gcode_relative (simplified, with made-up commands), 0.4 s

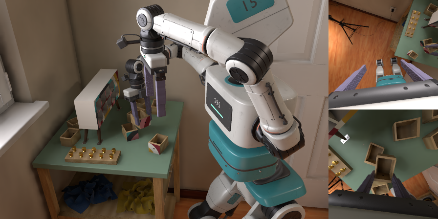R 340 -373 858, -6 13 -99, -93 -36 1, 57. L 372 28 1162, 0 0 -100, 0 -100 0, 128. Base. Camera 568 879 1630, -22 -84 -49, -96 27 -4

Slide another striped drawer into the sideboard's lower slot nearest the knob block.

T1 G91 G1 X86.8 Y-8.3 Z32.7 A-0.3 B0.4 C35.4 S47.1
